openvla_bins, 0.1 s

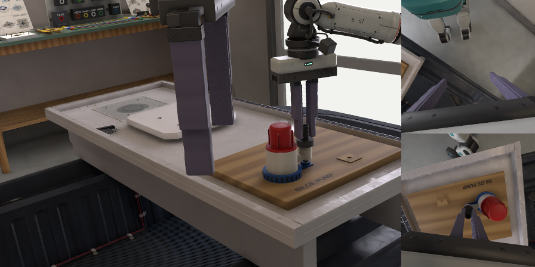R 225 -4 1115, 8 94 32, -97 16 -21, 17. L 12 1 516, 9 94 32, -18 33 -93, 128. Base. Camera 1250, -9 -94 -32

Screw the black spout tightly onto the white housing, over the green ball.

128 128 128 132 168 142 15 128 128 128 128 128 128 255 128 128 128
